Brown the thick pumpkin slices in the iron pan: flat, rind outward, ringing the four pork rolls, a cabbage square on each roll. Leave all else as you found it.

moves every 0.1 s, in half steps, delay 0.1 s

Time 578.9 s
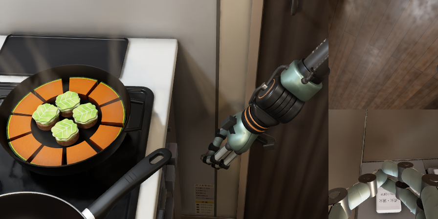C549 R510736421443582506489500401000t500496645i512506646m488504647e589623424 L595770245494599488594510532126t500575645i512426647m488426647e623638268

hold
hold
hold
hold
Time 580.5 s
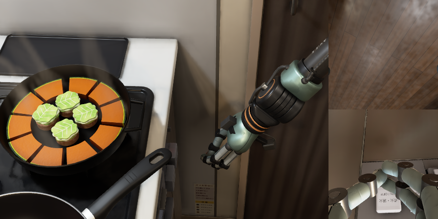C549 R510736421443582506489500401000t500496645i512506646m488504647e589623424 L595770245494599488594510532126t500575645i512426647m488426647e623638268

hold
hold
hold
hold
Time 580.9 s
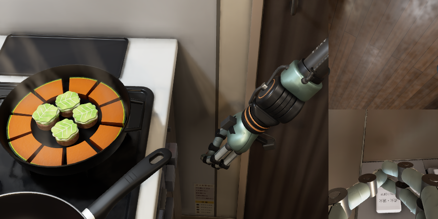C549 R510736421443582506489500401000t500496645i512506646m488504647e589623424 L595770245494599488594510532126t500575645i512426647m488426647e623638268

hold
hold
hold
hold
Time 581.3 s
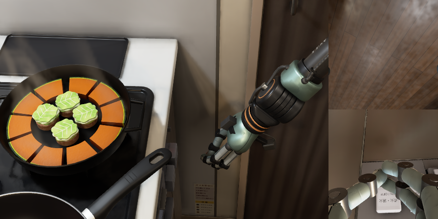C549 R510736421443582506489500401000t500496645i512506646m488504647e589623424 L595770245494599488594510532126t500575645i512426647m488426647e623638268

hold
hold
hold
hold
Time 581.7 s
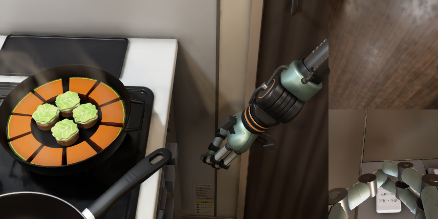C549 R510736421443582506489500401000t500496645i512506646m488504647e589623424 L595770245494599488594510532126t500575645i512426647m488426647e623638268

hold
hold
hold
hold
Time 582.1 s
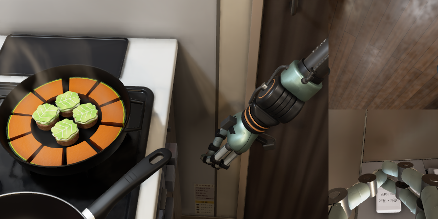C549 R510736421443582506489500401000t500496645i512506646m488504647e589623424 L595770245494599488594510532126t500575645i512426647m488426647e623638268

hold
hold
hold
hold
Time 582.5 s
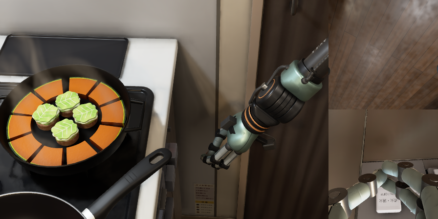C549 R510736421443582506489500401000t500496645i512506646m488504647e589623424 L595770245494599488594510532126t500575645i512426647m488426647e623638268

hold
hold
hold
hold
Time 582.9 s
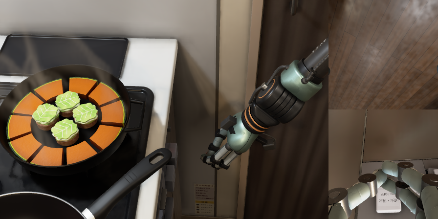C549 R510736421443582506489500401000t500496645i512506646m488504647e589623424 L595770245494599488594510532126t500575645i512426647m488426647e623638268

hold
hold
hold
hold
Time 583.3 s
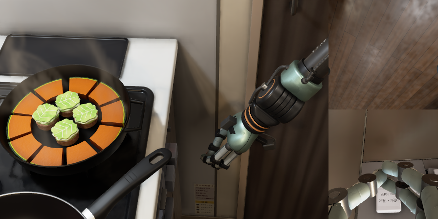C549 R510736421443582506489500401000t500496645i512506646m488504647e589623424 L595770245494599488594510532126t500575645i512426647m488426647e623638268

hold
hold
hold
hold
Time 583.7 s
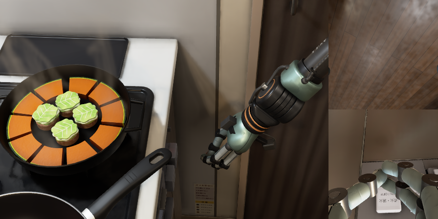C549 R510736421443582506489500401000t500496645i512506646m488504647e589623424 L595770245494599488594510532126t500575645i512426647m488426647e623638268

hold
hold
hold
hold
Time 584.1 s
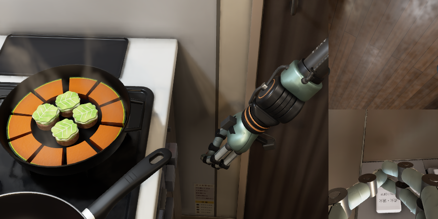C549 R510736421443582506489500401000t500496645i512506646m488504647e589623424 L595770245494599488594510532126t500575645i512426647m488426647e623638268

hold
hold
hold
hold
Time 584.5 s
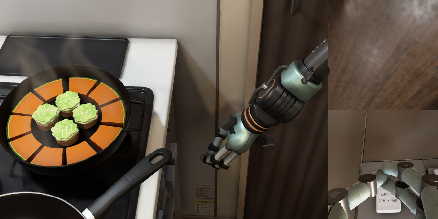C549 R510736421443582506489500401000t500496645i512506646m488504647e589623424 L595770245494599488594510532126t500575645i512426647m488426647e623638268

hold
hold
hold
hold
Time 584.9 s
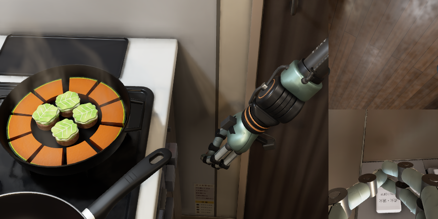C549 R510736421443582506489500401000t500496645i512506646m488504647e589623424 L595770245494599488594510532126t500575645i512426647m488426647e623638268

hold
hold
hold
hold
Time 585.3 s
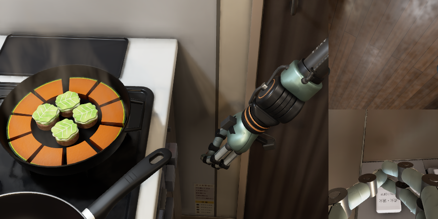C549 R510736421443582506489500401000t500496645i512506646m488504647e589623424 L595770245494599488594510532126t500575645i512426647m488426647e623638268

hold
hold
hold
hold
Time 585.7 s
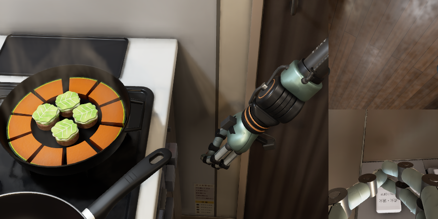C549 R510736421443582506489500401000t500496645i512506646m488504647e589623424 L595770245494599488594510532126t500575645i512426647m488426647e623638268

hold
hold
hold
hold
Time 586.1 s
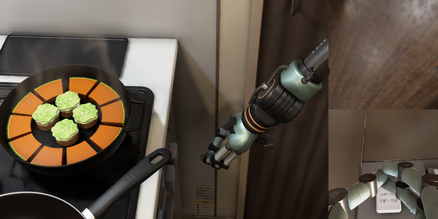C549 R510736421443582506489500401000t500496645i512506646m488504647e589623424 L595770245494599488594510532126t500575645i512426647m488426647e623638268

hold
hold
hold
hold
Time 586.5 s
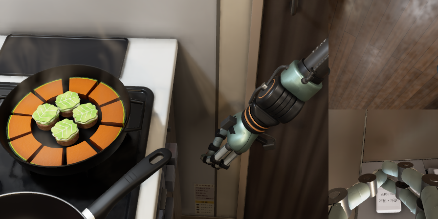C549 R510736421443582506489500401000t500496645i512506646m488504647e589623424 L595770245494599488594510532126t500575645i512426647m488426647e623638268

hold
hold
hold
hold
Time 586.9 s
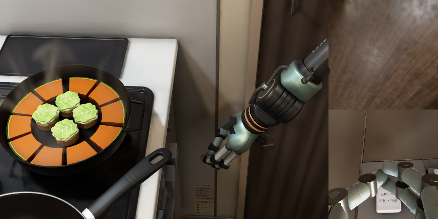C549 R510736421443582506489500401000t500496645i512506646m488504647e589623424 L595770245494599488594510532126t500575645i512426647m488426647e623638268

hold
hold
hold
hold
